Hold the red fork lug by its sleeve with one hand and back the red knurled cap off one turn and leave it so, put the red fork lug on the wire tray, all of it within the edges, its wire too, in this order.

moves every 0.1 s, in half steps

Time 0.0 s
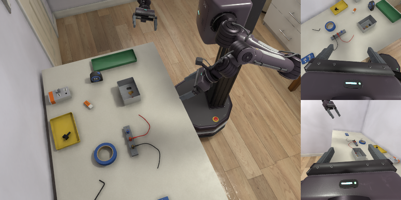C558 R485739521504507400403475494110e541720643 L529726407432573505526518595110e642705420

R503498501 L503498501
B500503501
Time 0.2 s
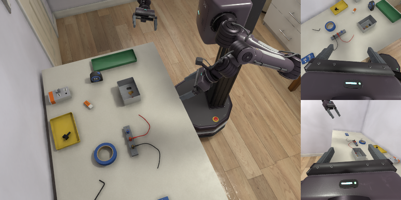C558 R485739521504507400403475494110e541720643 L529725407432573505526518595110e642705420

B501511504
B502523509
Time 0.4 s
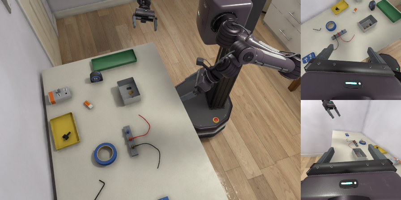C558 R486739518505506400403475494110e540720641 L530725405432573504526518595110e643705418

B502534513
B502543516
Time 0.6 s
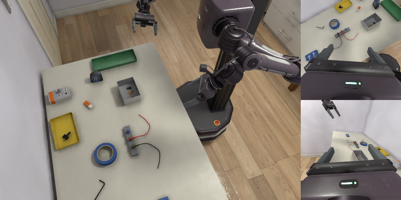C558 R486739507507507400404475492110e538720633 L533725394432573503523518596110e645705412

B503550519
B503555521
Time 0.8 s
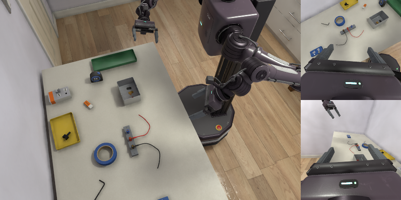C558 R487739491510507401404475488110e535720620 L538726380432573501520517596110e649705403

B503558522
B503558522
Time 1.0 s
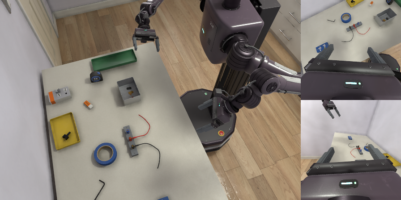C558 R489739475514507401404475485110e533720606 L543725365432573499517518597110e654705392

B503556522
B503551520
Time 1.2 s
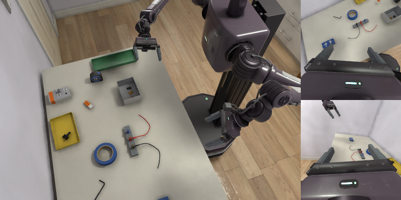C558 R492739458517507402405475482110e531720591 L549726351432573497514517597110e659705381

B502545517
B502537514
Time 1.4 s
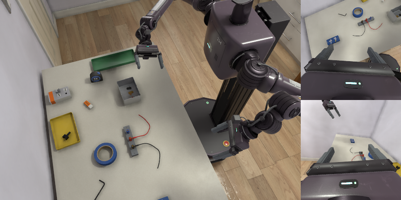C558 R494739446519507402405475479110e530720579 L554726340432573495512517598110e663705373

B502527510
B501515506
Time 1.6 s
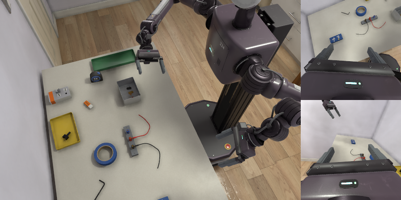C558 R495739439521507402406475478110e529719571 L557726334432573494510517598110e666705368

hold
hold
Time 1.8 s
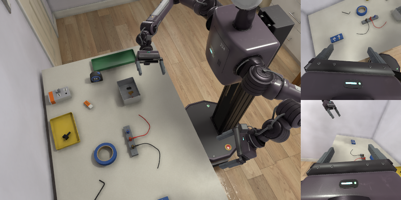C558 R495739439521507402406475478110e529719570 L557726334432573494510517598110e667705366

hold
hold
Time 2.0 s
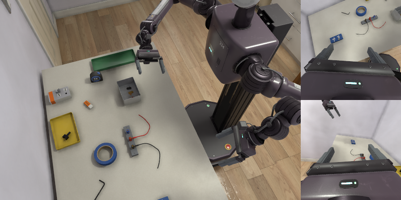C558 R495739441521507402406475478110e529719570 L557725335432573494510518598110e667705367

hold
hold
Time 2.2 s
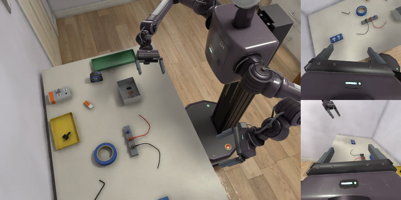C558 R495739440521507402406475478110e529720570 L557726335432573494510517598110e667705367

hold
hold
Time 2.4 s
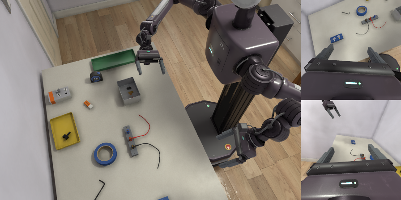C558 R495739440521507402406475478110e529720570 L557726334432573494510517598110e667705367

R499502496501504497460 L492502507499500498460
R496506487503510497460 L480508509499502496460
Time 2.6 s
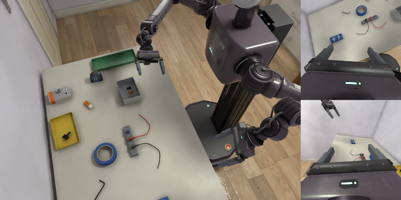C558 R495740439519508402405476480110e529720570 L556726335433574494510517598110e666705366

R494512475503516495460 L457516511498504492460
R492516467504522492500 L438522516498504488500
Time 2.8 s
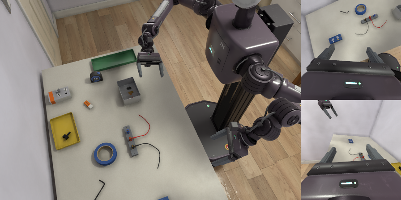C558 R494741435512508401403478486090e528721569 L550728336436576495513518598096e663702361

R484522457507532489460 L417530522497504484460
R481528445510538486460 L404536528496506482460
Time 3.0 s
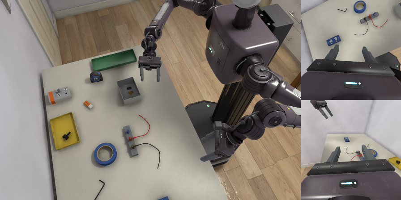C558 R492744430500512401401483498061e528724567 L540732339441580495516518597067e655698350

R479534440512544484460 L396540531496508480460
R481532441510544484464 L401538532496506480462
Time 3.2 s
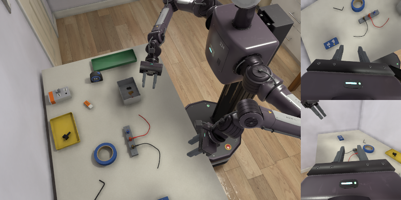C558 R489748423484516403402489514033e525729564 L528737342447585496520517596039e640695338

R487522460507532489500 L435526525498504488500
R496510482505518496500 L469512514498502494500
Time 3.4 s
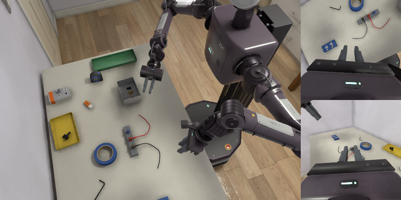C558 R488750419475519405403492524018e524734559 L522740343451587496522516596022e627697331

R502504493504510499500 L487502511497502497500
R502504493501508497500 L487502511
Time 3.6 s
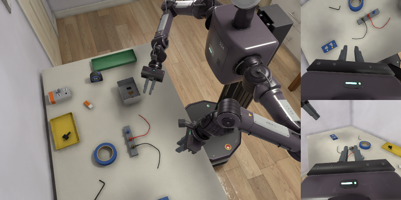C558 R488751418472521406404492527018e523735558 L520740345452587496523517596022e623697329

R497506490501508497500 L484506509499502496500
R494506489503508497500 L482508508
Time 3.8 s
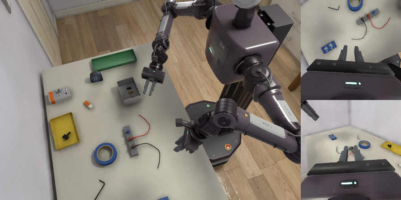C558 R488752417469522407405493530018e523736557 L518741345453588496524517596022e619698328

R494506489503508497500 L482506508499502496500
R497506490501510497500 L484506509501502496500
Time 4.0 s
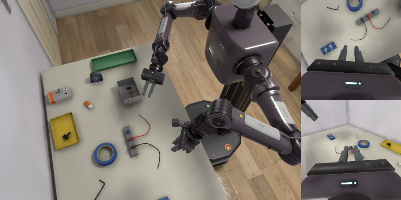C558 R487752415467523409406494533018e522738555 L516742346454589496525517595022e615699328

R499506492501510497500e497510490 L483504507e469496495
R499504492501508497500e493510483 L483504507499500496500e472488496
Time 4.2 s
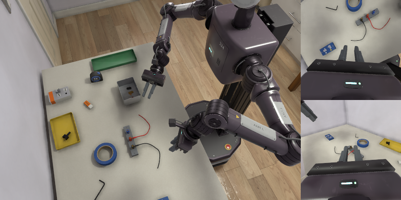C558 R487753414464524410407495536018e522739553 L514743346455589497525516595022e612699327

R497504490501508497500 L482504508497502497500
R492516473506522492500 L454520521497504490500
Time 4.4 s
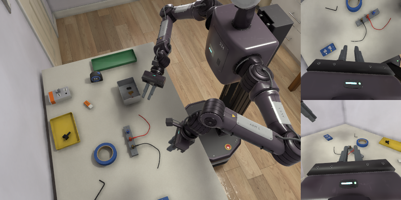C558 R486754412460525412409496540018e521740551 L511744347457590496526517595022e609698327

R482528451508538487500 L419538536498506482500e375470502
R479538440512546484500 L401548544499510477500e354454517
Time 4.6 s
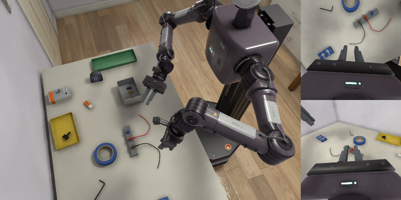C558 R484758406448531420416499554018e519746542 L501749351465594497531514594022e596695326

R479538440511548482500 L401546546497510478500e358446535
R486538442511548482500 L410548554497510478500e362440554
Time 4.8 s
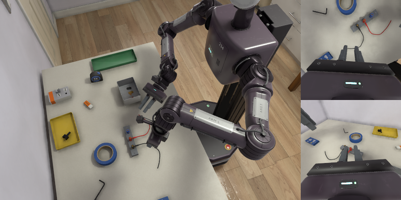C558 R481762398437539432427502569018e518753529 L489755356474596498536512593022e580689330

R489538445514548483500 L416548560497512478500e364438575
R489544445514548483500 L421552563500512479500e369458590
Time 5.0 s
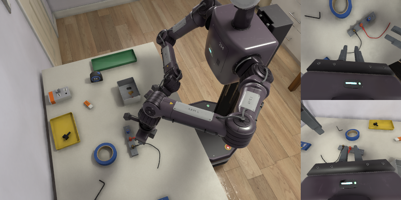C558 R480767392429546447441502581018e516754514 L480760362482598498541509591022e565682337

R485554446512546484500 L428556563500512479500e379492595
R483562453508538487500 L439564559500514481500
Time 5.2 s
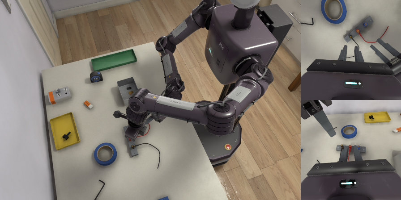C558 R478774386425553461455502589018e515751498 L472767369491600499546505589022e551681347

R483564461508530491500 L451568556501514483500
R486564475505520494500 L468568546500512487500
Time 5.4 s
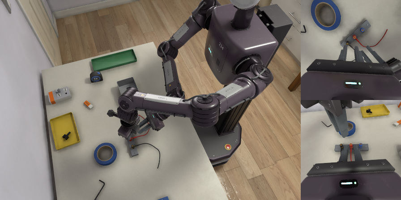C558 R476781382423556470464500593018e517750488 L467775374497600500550502586022e541684357

R487560485503512495500 L484566535499512492500
R492548494501506497500 L496552520501510496500
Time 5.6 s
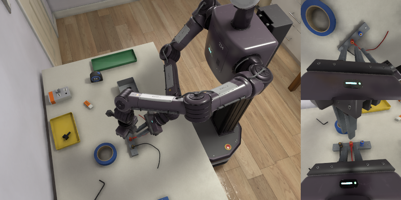C558 R474788380422558474468500595018e520751483 L465782377500600500554500584022e536689363

R497530497 L503534510
R498514501 L505516503
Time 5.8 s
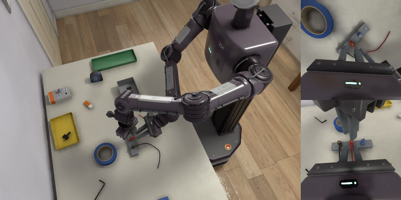C558 R474791380422557474468500595018e521752482 L466786377501600500555500584022e535691364

R501504502
hold
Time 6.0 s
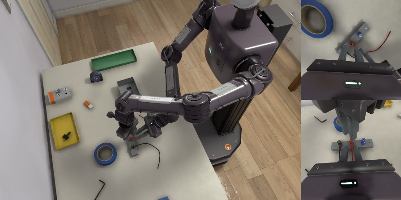C558 R474791380422557474468500595018e522752482 L466786377500600500555500584022e535692364

hold
hold
hold
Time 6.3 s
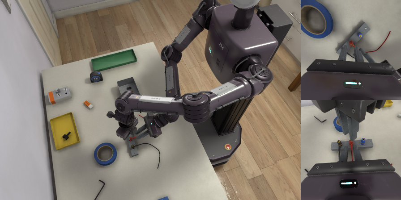C558 R474791380422557474468500595018e522752482 L466786377500600500555500584022e535692364

R503496503 L503496503
hold
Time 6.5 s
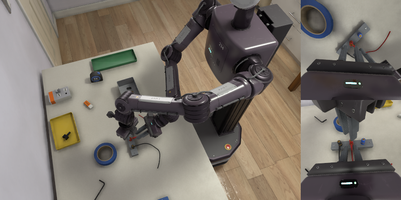C558 R474791380422557474468500595018e522752482 L466786377500600500555500584022e535692364

L503496503
hold
L503498503
hold
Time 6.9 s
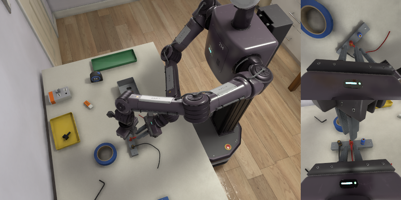C558 R474791380422557474468500595018e522752482 L466785378500600500555500584022e535692364

R499502503 L503506503500502500500
R497510503 L503516503
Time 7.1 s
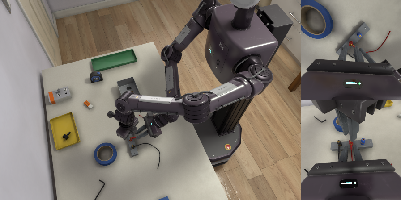C558 R473792380422557474468500595018e522752482 L466787378500600500556500583022e535692364

R496518501 L503524503
R496520501 L503526503
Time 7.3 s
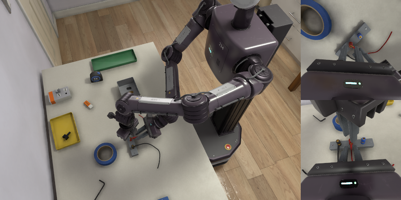C558 R473794380422557474468500595018e522753482 L466790378500600500556500583022e535693364

R494520502 L503524503498500501500
R494516502 L503520503
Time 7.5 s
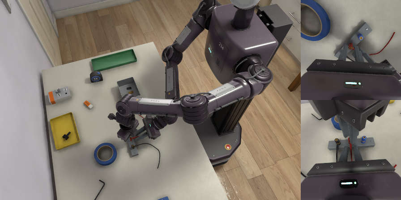C558 R472796380422557474468500595018e523753482 L466792378500600500556500583022e535695365

L503512503
R501500502 L503504501
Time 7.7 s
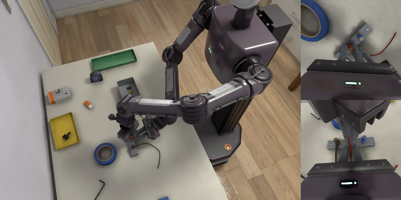C558 R472797380422557474468500595018e523754482 L466794378500600500556500583022e534696365

hold
hold
R503498503500502500482 L503498503500500500478
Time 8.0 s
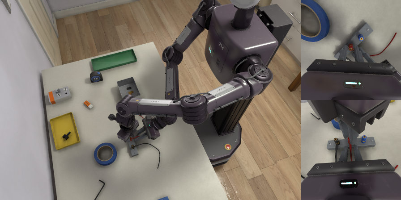C558 R472797380422557474468500595018e523754482 L466794378500600500556500583022e534696365

hold
hold
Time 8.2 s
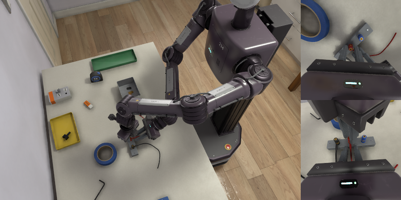C558 R472797380422557475469500595018e523753481 L466794378500600500556500583022e534696365

hold
hold
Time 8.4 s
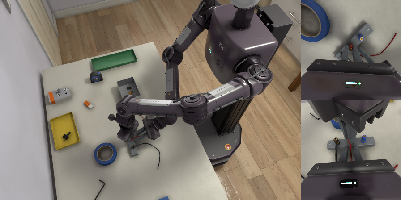C558 R472797380422557475469500595018e523753481 L466794378500600500556500583013e534696365

hold
hold
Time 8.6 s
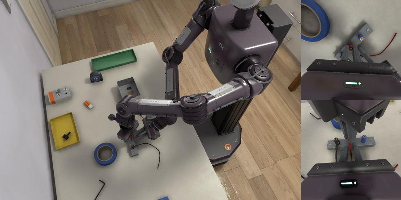C558 R472797380422557475469500595011e523753481 L466794378500600500556500583012e534696365

hold
L503498503500498500500
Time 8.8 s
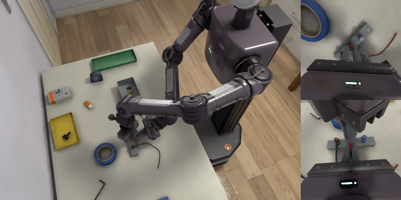C558 R472797380422557474469500595005e523753481 L466794378500600500556500583012e534696365

L503498503500470500500
L503498503500432500500
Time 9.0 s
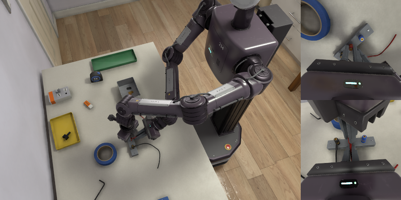C558 R472797380422557474469500595005e523753481 L466794378500600500548500588012e534697365

L503498503500406500500
L503498503501396502500
